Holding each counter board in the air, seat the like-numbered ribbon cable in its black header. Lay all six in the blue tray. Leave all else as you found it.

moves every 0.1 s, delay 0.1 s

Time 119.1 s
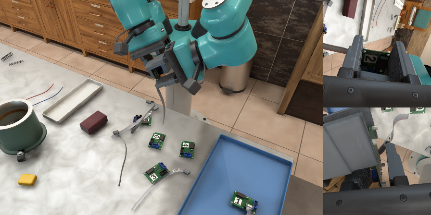C544 R503594382541585468414548518034 L497589371413549507453414521039

R499497501
R497492503499499500500
R490484507
R480476511499498500500
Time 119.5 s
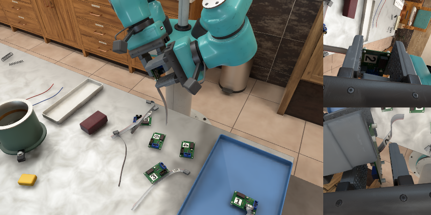C544 R502591383541585468414548517034 L497589371413549507453414521039

R469475513 L501500497497501499500
R459483513 L504501490490503498500
R457491511 L508502480480506496500
R467497507 L512504469469510493500
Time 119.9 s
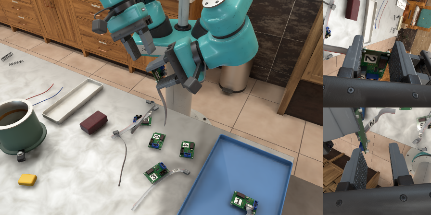C544 R487582389542585467414548515034 L499590368415552505452418532039

R481500503 L516506460461513490500
R492500501 L518507455458515488500
L519508453457517485500
L518510454458518483500
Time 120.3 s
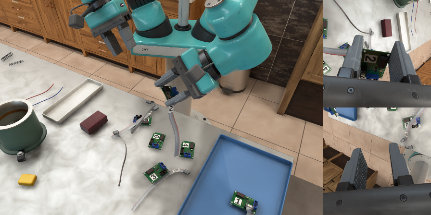C544 R480582390542585468414548515034 L506592350424563489455460580039

L518509454459520481500
L519510453460521478500
L519511454463521476500
L519512454465522474500
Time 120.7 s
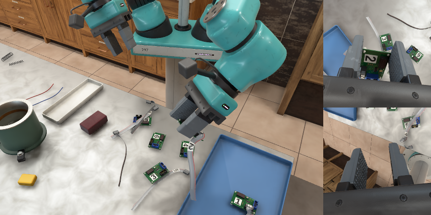C544 R480582390542585468414548515034 L514596330438572470482525595039

L518514456467522473500
L516517463472519475500
L513523472479515479500
L510531485487510486500
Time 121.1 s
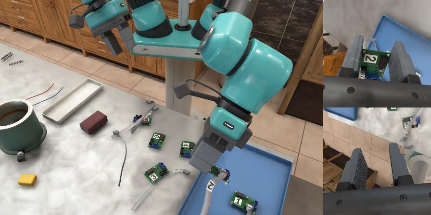C544 R480582390542585468414548515034 L522603313454575453528562573039

L507536497496505491500
L507538508505502493500
L508535517512501492500
L511532523517500490500
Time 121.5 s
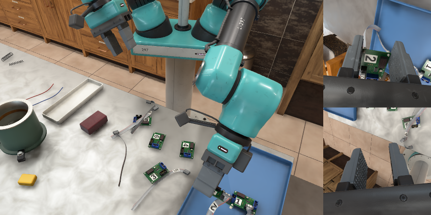C544 R480582390542585468414548515034 L525618313461581456542558570039

L511531526520500489500
L511530527521500488500
L510530526521500487500
L508532524520500488500
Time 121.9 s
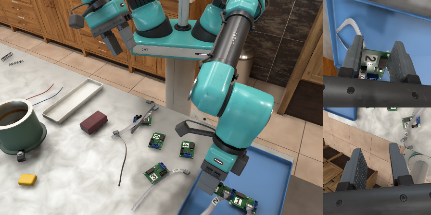C544 R480582390542585468414548515034 L530632324477595482549528582039

L507531520516500490500
L505529515512500492500
L503523509507500495500
L501516504
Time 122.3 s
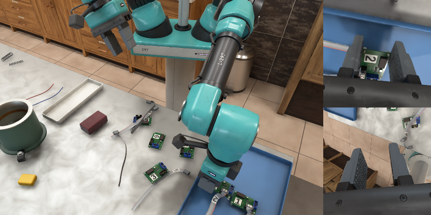C544 R480582390542585468414548515034 L533645332490599503551503586039

L500510502501500500500
L500506500
L500503500500500500510
L500503500500500500509
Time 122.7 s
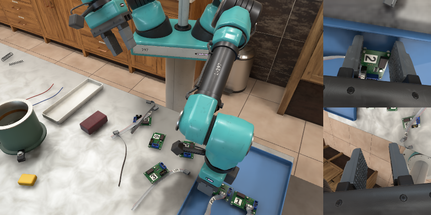C544 R480582390542585468414548515034 L533648333491600504551501586039

hold
hold
L500498500
L500494500
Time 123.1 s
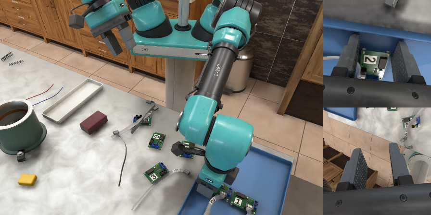C544 R480582390542585468414548515034 L533649333491600504551501586048

R501503496500498502538 L502486501
R503510490500496504500 L507477503
R508520481500492508500 L517469506
R512530471500486512500 L528465511
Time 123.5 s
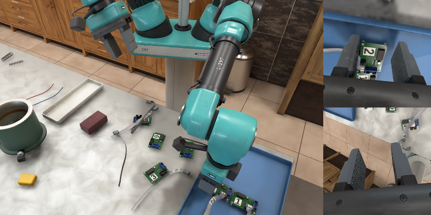C544 R481585387539587470411544511048 L535641334491600504551501586048

R515537464501482514500 L538465514
R515541462501481515500 L544467516
R515544461502481515500 L548469518
R515545461503480515500 L549469519
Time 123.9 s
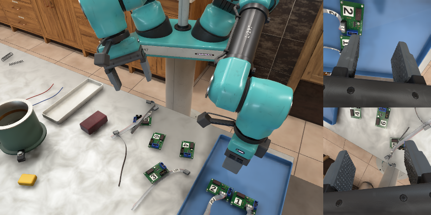C544 R487601372527594480404525486072 L553626340491600504551502586048

R515546461503479514500 L549471519
R515547462504478514500 L547473518
R514548465505479513500 L539478515
R513546470505482511500 L526485510
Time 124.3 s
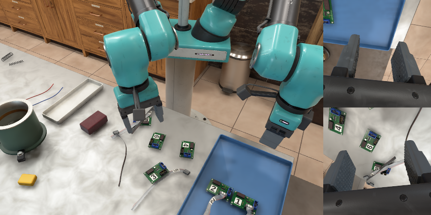C544 R493622355511599493410507456072 L573614348491600504551502586048

R510542475504485508500 L515492505
R507538480502489505500 L507497502
R505531486501494503500
R503521492501498502500
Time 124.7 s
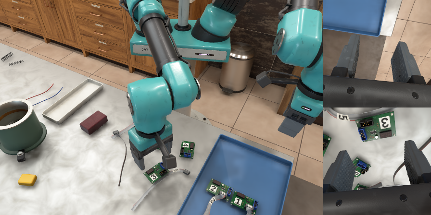C544 R497639345501600500420501439072 L579611350491599504551501586048

R501510497
R500504499
hold
hold
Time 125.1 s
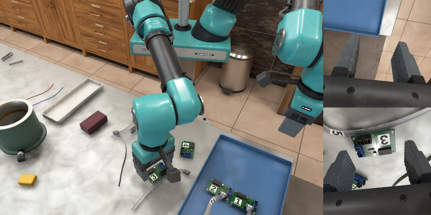C544 R498644344500600501421500439072 L579611350491600504551501586048

hold
R502503499499500500497
R504507498
R504511498500499500500
R503513498
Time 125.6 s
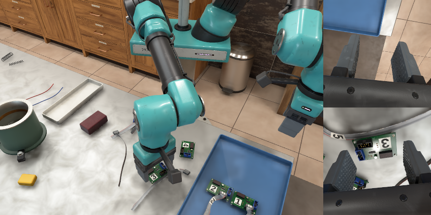C544 R499646343500600500421500439069 L579611350491600504551501586048

R501511498
R500508499500500500480
hold
hold
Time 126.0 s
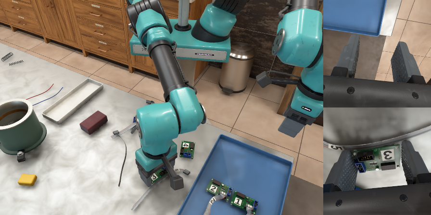C544 R499650342500600500421500438060 L579611350491600504551501586048

hold
hold
R500498501500502500500
R501496503500506500500
